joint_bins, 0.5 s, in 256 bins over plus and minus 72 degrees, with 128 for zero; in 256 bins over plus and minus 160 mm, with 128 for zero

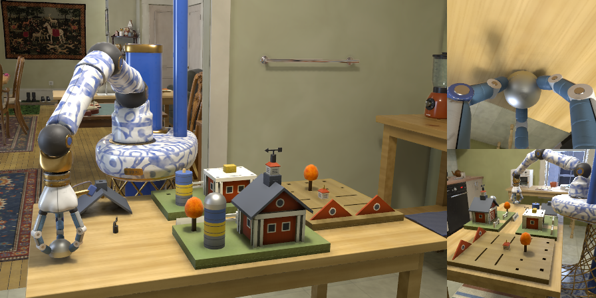R joints -1 63 -9 66 11 52 -30, 652 -47 16, 0 0 -100, 94 33 0, 45, tips 0 -29 146, 26 16 146, -27 16 146. Torso joints 582. Base. Camera 1735 367 488, -98 -3 -21, -4 100 2

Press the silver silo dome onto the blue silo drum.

112 98 125 178 130 109 134 53 128 128 128 128 128 128 128 128 128 128 128 128 128
